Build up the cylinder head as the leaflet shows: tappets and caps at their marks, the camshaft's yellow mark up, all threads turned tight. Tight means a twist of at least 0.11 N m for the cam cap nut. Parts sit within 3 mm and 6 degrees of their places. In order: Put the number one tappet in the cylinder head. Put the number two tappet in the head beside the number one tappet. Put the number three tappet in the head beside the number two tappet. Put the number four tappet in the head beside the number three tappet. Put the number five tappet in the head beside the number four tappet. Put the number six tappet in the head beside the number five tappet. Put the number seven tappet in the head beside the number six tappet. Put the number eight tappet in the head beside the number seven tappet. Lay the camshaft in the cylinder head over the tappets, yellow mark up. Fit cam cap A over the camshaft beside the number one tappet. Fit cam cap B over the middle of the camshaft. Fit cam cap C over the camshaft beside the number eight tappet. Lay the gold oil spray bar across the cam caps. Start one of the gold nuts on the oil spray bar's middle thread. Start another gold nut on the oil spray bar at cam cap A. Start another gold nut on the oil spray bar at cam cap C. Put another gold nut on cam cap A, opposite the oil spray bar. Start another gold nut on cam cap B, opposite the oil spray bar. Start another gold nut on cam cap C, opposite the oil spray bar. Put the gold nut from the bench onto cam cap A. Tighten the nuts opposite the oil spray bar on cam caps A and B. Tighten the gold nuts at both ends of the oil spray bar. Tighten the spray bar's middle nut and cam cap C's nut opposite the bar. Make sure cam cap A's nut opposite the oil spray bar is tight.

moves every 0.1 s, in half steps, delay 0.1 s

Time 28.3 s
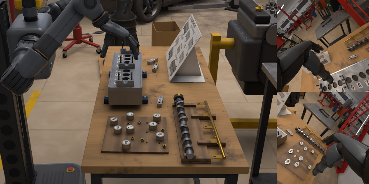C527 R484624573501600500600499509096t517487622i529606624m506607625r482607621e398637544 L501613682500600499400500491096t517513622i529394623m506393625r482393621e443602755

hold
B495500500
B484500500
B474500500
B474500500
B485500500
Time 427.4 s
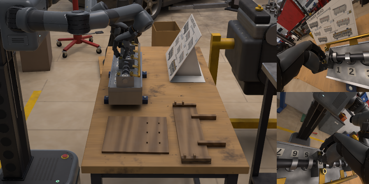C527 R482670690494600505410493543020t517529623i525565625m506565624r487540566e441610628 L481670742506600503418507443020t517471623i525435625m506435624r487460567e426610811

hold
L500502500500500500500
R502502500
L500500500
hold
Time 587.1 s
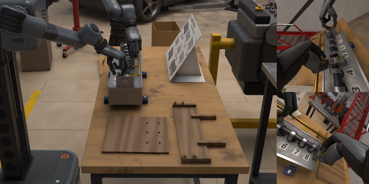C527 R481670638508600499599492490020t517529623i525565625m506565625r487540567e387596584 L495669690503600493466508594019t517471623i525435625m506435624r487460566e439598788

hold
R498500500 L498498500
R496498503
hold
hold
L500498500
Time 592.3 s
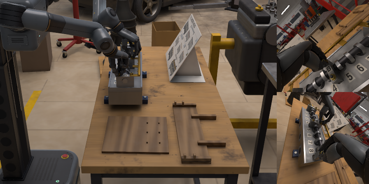C527 R480671637505600505567493574005t516536623i524558625m506556624r487540559e386593584 L494670690507600498403508522004t517463622i524443625m506442624r487460559e441597781

R498500502500542500500t502509497i499493497m500496498 L500498502500538500500t501484494
R500500502500540500500r500501499 L500498502500536500500
R500500502500540500500i499493498 L500498502498536500500t500486495i499510496r500499499e491494518
R498500502500544500500t503509498i500494499m500497499r500502499 L501498504498540500500t500492497i499507497m500505497
R498500502500550498500 L501498504500544500500t500491497r500499499
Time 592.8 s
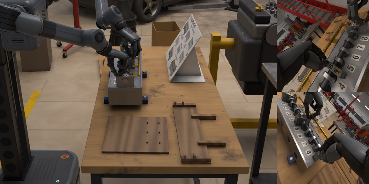C527 R480671637507600502590493543006t516535623i524557625m506557624r487542557e382594583 L494670690507600496417508555004t517463622i524443625m506442624r487458557e439596787

R500500502500554498500t503510497i499493497m500496498 L501500504500548502500t500489496i499508497m500506497r500499499
R500500502502552498500 L500500502500548502500t501485494i499511496m500508496e494466489
R500500502500550500500t502509497i500494497m500496498 L501498504500546500500t501482493i499512495m500510495
R500500502500546500500t502508497i500495498e530494508 L501498504500542500500
R500500502500542500500t503510497i499493498 L502498502500538500500t501481493i499513495m500511495
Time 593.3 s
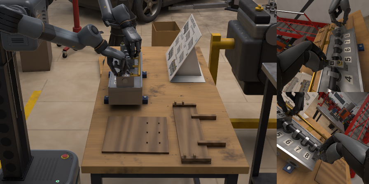C527 R480671638508600499600492497006t516535623i524557624m506557624r486543556e387595584 L494670690504600493449508585004t517463622i524443624m506442623r486457556e437589785

R500498502500542500500t503513496i499492498m500495498 L502498502500538500500i499512495
R500500502500546500500t503511497i499493498m500496498 L500498502502540500500t501481492m500510495
R502500502500554500500t502510497 L502498502502548500500t501483493i499511496
R502500502500564500500 L502498502500560502500t501484494i499510496m500509495
R502500502500576500500t502511497m500495498 L502498502500572502500t501485494e521568465
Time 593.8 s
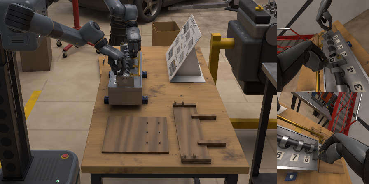C527 R481671638508600497588492453006t517535623i524557625m506557624r486543556e399594588 L495670690502600493487507599004t517463622i524443624m506442624r486457556e441605786

R502500502500586500500t503512496i499492497 L502498502500580500500
R504500501500596500500i499493497e593492563 L504498501500590500500t501486495m500509496e526542407
R504500501498602500500t504510497i500494498m500496498 L504498501502594500500
R504500501498590502500 L504498499502584500500
R502500502500574502500t503511497m500495498 L504498499502568500500
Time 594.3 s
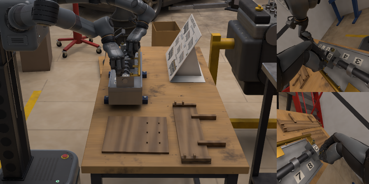C527 R481671638503600493523492403005t517535623i524556624m506557624r486543556e421594602 L495670690497600493561508579004t517463622i524443624m506442624r486457556e446616761

R500498500500556500500t502512496i500494498m500493497e531502532 L502498500502552500500
R500500502500528500500 L500498500502528500500
R500500502500508500500t501509497i500495498m500494497
Rt500507498i500496499m500496498
Rt500506498 L500498502t500488496i499509497m500507496
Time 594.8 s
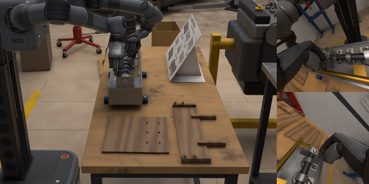C527 R481671638501600492490492401004t518536623i524556625m506558625r486543556e425594606 L495670690495600494582508556004t517463622i524443624m506443624r486457556e444616746

Rm500495498 Lt499492497i500506498m500505497
hold
R498498502
Lt500489496i499508497m500507496
Lt500485495i499510496m500509496
Rt501508498i500495498 Lt501482493i499512495m500510494
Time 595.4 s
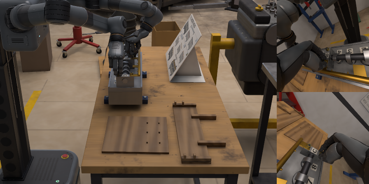C527 R481671638501600492490492401005t517536623i524556625m506558625r486543556e425594606 L495670690495600495582507556004t517463622i524443624m506442623r486457556e445616746

Rt501509497m500494497
Rt501508498 Lt501485494i499510496m500509495
R498498500500498500500t500503499i500498499m500498499 L500496502500498500500t500494498i500504499m500504498
R498496502500494500500t500499500i500501500m500501500 L500496502500494500500t500501500i500499500m500500501
R498494502500494500500t500499500 L498494502502492500500i500499500m500499500
R498494502500492500500t500498500i500502500m500502500 L498494500502492500500t500502500i500499500m500498500
R498496500500486500500t500497500i500502500m500502500 L500494500500486500500t500503500i500499499m500498499
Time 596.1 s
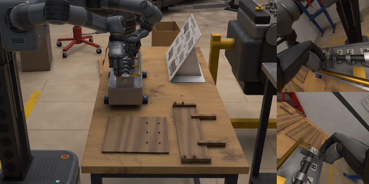C527 R481670639501600492495493400009t517534623i525559625m506560625r486543556e424594605 L495669691495600495579507560008t516465622i525440625m506440624r486457556e445616750

R498496500500476500500t500495500i500504500m500505500 L500496500498476500500t500504500i500497499m500496499
R498496500500450500500i501507499r500499504 L498498502500454500500t500503500m500497500
R498498500500422500500i500505500r500497506 L496500503500430500500t500501500
R496500499500404500500r500499506e427494442 L495500503498416500500i500498500r500500501e487482625
R494500499500394500500r500499505 L494498499498410500500
